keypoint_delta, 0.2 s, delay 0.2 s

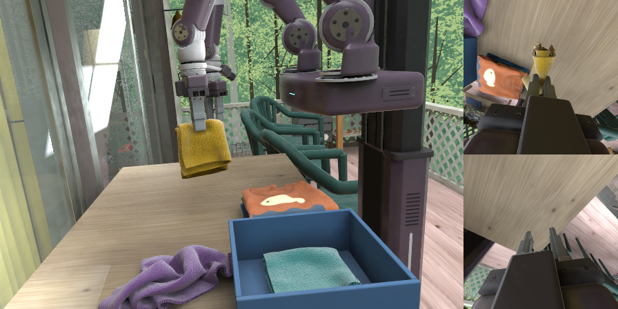R -73 190 1222, 1 100 -1, -75 1 66, 35. L -95 155 889, 2 100 -8, -27 8 96, 11. Base. Camera 373, -2 26 97, 100 8 0

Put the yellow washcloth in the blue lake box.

R500500500 L510496476497500497503501508 B500500500
